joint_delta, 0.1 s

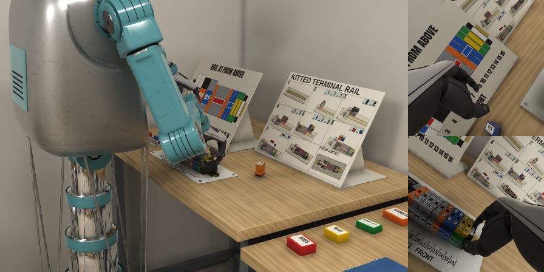R joints 18 21 -59 109 -5 -73 67, 371 -35 862, -1 17 -99, 100 1 -1, 22, tips 15 20 124, 15 71 125, 6 44 72. L joints 16 43 -18 107 41 -66 8, 469 296 947, -1 0 -100, -95 30 1, 22, tips 15 -21 125, 16 -72 125, 6 -44 74. Torso joints 419. Base. Camera -446 -1428 1402, 48 84 -27, 87 -50 0

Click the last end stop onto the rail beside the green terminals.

R504499503505508488495504t500497500i500503500m500500501 L499501501502500500501501t500501500i500500500m500500500 B500500500
